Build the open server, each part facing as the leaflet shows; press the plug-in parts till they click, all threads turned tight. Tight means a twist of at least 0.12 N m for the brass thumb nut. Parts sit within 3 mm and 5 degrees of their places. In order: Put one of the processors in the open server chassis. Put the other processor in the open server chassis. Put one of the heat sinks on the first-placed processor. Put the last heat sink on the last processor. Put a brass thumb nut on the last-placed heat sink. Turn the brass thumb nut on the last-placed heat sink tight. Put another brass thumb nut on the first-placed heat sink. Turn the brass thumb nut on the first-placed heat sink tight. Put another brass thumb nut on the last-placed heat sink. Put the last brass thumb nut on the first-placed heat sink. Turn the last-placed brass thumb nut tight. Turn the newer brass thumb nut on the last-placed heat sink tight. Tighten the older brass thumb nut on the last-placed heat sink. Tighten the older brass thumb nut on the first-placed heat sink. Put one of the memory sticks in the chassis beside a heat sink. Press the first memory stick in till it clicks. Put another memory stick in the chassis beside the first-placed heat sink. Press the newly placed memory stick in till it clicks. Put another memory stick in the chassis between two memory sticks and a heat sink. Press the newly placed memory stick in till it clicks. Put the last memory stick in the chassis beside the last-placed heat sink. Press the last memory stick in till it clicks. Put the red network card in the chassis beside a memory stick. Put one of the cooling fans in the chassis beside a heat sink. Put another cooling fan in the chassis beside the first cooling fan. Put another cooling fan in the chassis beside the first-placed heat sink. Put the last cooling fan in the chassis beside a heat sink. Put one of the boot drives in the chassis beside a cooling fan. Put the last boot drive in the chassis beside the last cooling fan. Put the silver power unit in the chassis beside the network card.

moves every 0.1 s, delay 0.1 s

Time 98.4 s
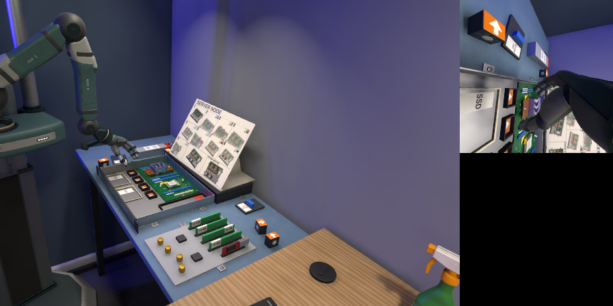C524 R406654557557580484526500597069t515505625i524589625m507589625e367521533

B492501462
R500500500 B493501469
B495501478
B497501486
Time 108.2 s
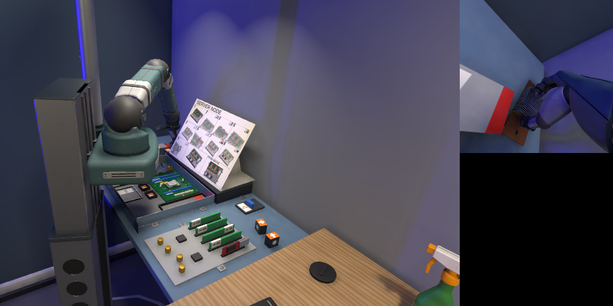C524 R442668651521598505480500598057t515510625i524581626m507582625e436556557

R502499500498515511500
R502499500499513509500
R502500500499507505500
R502500500500503502500
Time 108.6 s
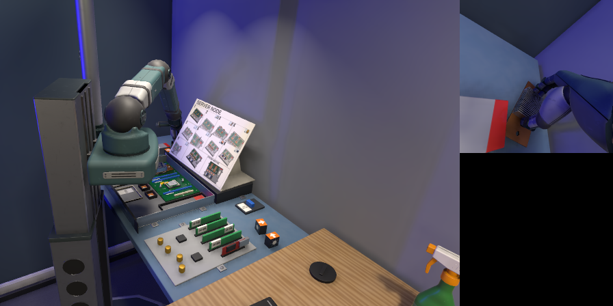C524 R442668651509600500497500600057t515510625i524581626m507582625e436556557

hold
R501500500500500500500
hold
R501500499500504503500
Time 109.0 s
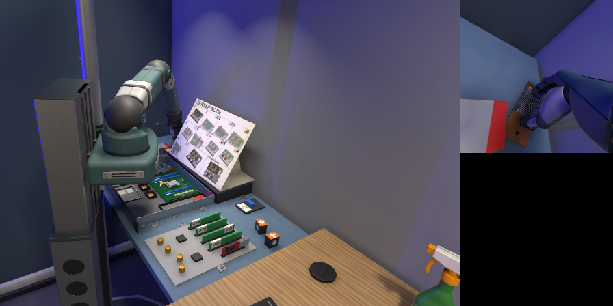C524 R442668651508600500498500600057t516510625i524581626m507582625e437557557

R501500499500508506500
R501500500500510507500
R502500500500511508500
R502500500500511507500
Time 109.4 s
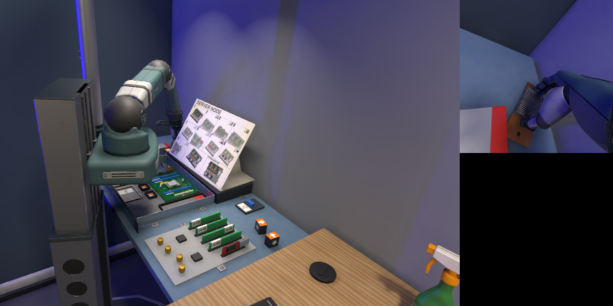C524 R442668651498600500511500599057t515510625i524581626m507582625e437556557

R502500499501509506500
R501500499501505504500
hold
hold
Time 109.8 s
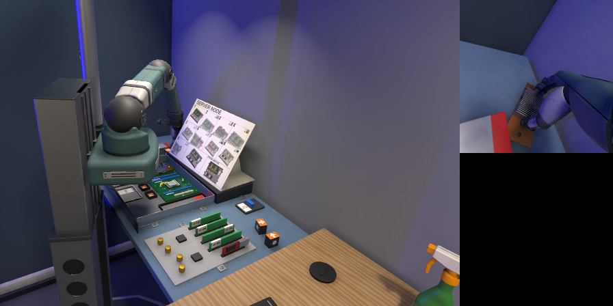C524 R442668651493600502520500598057t515510625i524581626m507583625e438556557

R500500500499495497500
R499500500499490493500
R499500500499487491500
R498500500500486490500
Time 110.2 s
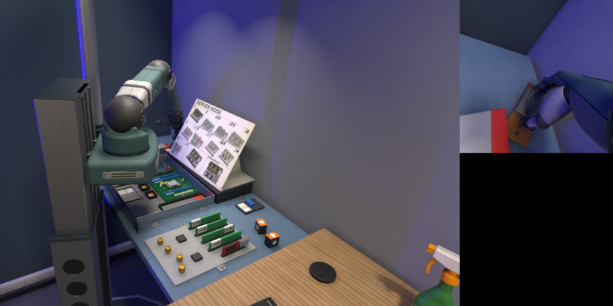C524 R442668651501600500508500600057t517510625i523582625m506582625e437556557

R498500500500486490500
R498500499501486490500t498505500i500498500m500498500
R497500499501485489500
R497500499502485489500
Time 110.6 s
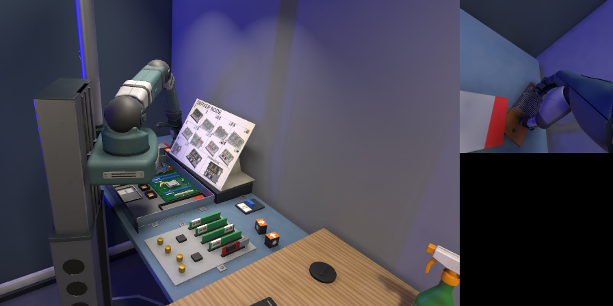C524 R442668651516599503486500599057t517510625i523582626m506581625e436556557

R497500499502487490500
R498500499502489492500t497505499
R498500499501493495500
hold
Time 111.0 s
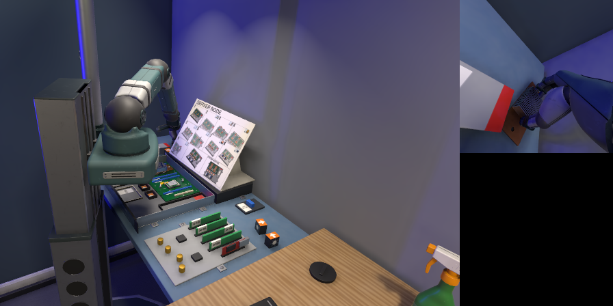C524 R442668651527596508471500596057t516510624i523582626m506581625e435555557

hold
R500499500500500500500
R500499500500501501500
R501499500499505504500
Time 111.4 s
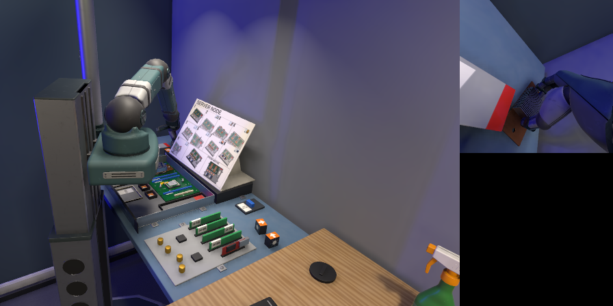C524 R441668651526596508472500596057t514510624i524582626m506581625e435555557

R502499501498509507500
R502499501498512509500
R502499500498514510500
R502499500498514511500
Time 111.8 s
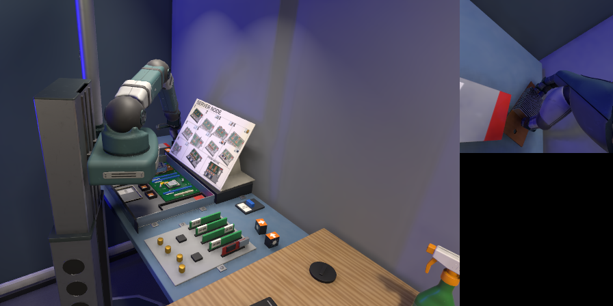C524 R442668651516599502487500599057t513510624i524582626m506582625e436556557

R503499500499514510500t502505500
R503500500500515510500
R503500500500515511500
R503500499500514510500
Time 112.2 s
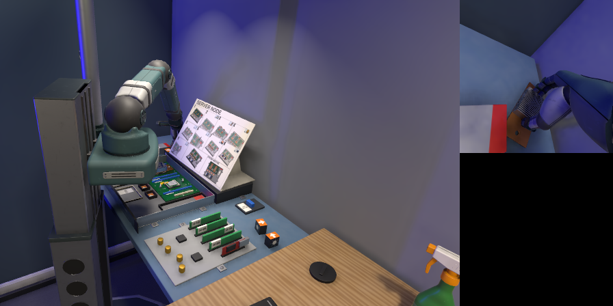C524 R442668651500600500509500600057t513510624i524582626m507582625e437556557

R503500499501511508500
R502500499501507505500t503505500m500497500
hold
hold
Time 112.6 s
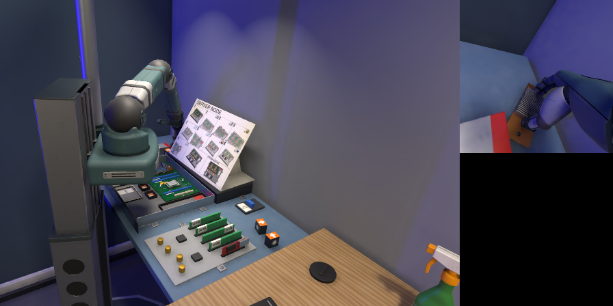C524 R442668651492600502520500598057t514510624i524582626m507583626e438556557

hold
hold
Rt503512499i499494499m499492499
R500499500t503524497i499488499m499487498
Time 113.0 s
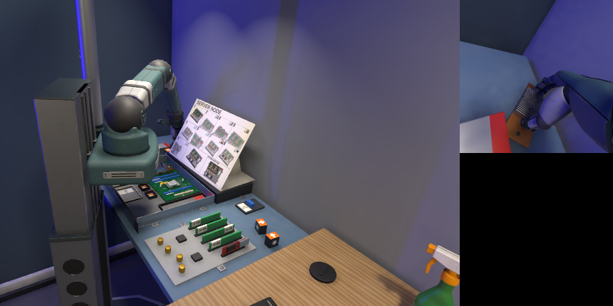C524 R442668651492600502520500598056t515511624i523581625m507582626e438556557

R500497500t504533494i499484498m499483496
R500493500
R500480500t503534492i499482497m500481495
R500465499500500500500
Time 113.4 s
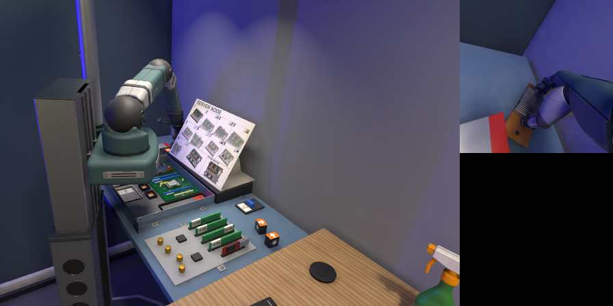C524 R442665651492600502520500598054t516512625i523581625m506581626e438554556

R500450499
R500444498
R500442496
R499443493
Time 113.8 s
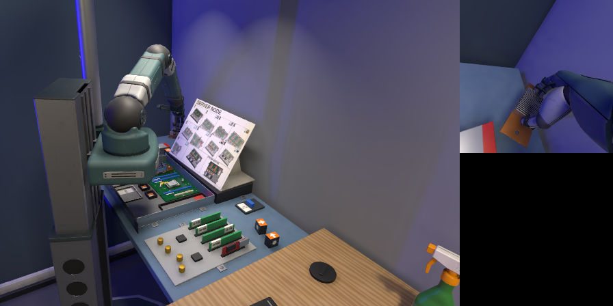C524 R442643650493600502520500598054t516512624i524581625m507581626e437538550

R499444490
R499445486
R499446480
R499449474
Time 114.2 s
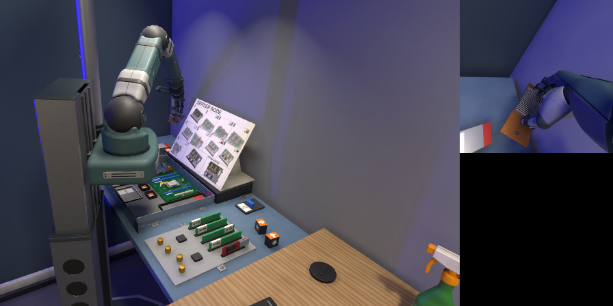C524 R441617643493600502520499598054t516512624i524581625m507581626e436521540

R499456466
R499462459
R498472453
R498481448
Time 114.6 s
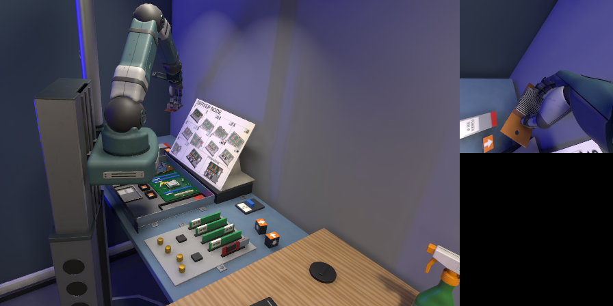C524 R440604628493600502520499598054t516512624i524581625m507581626e435505523

R498492445
R497500445499501500500
R497510446
R498518448
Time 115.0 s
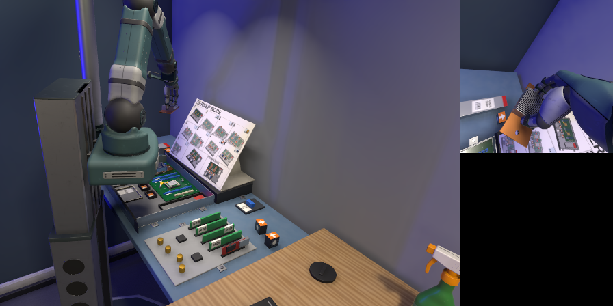C524 R439604604493600502521499598054t516512624i524581625m507581626e433496506

R498528454
R498537460
R499544469
R499549476
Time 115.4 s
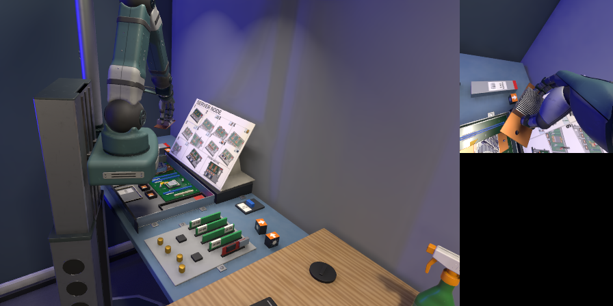C524 R437619587493600502521499598054t516512624i524581625m507581626e433496506

R500552483
R500552489
R500547493
R500538496
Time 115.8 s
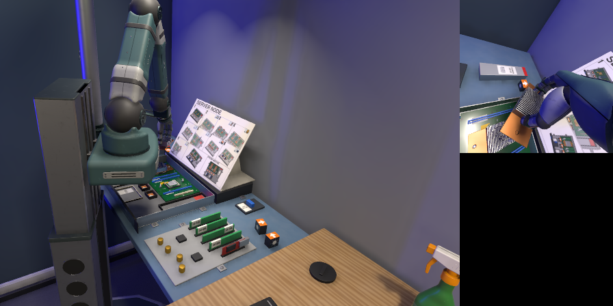C524 R437643582493600501521500598054t516512624i524581625m507581626e435505523

R500521498t501534492
R500506499
hold
hold
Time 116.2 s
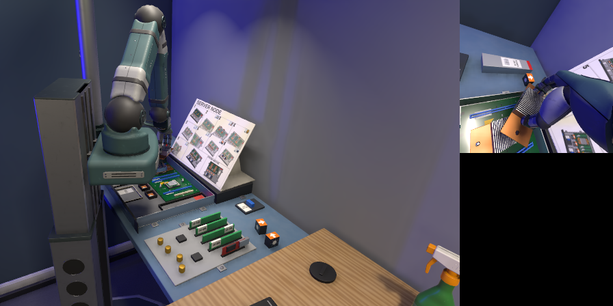C524 R437647581493600502521500598054t515512624i524581625m507581626e436510528

hold
R500499500
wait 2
B497500496
B489500485
B477501470
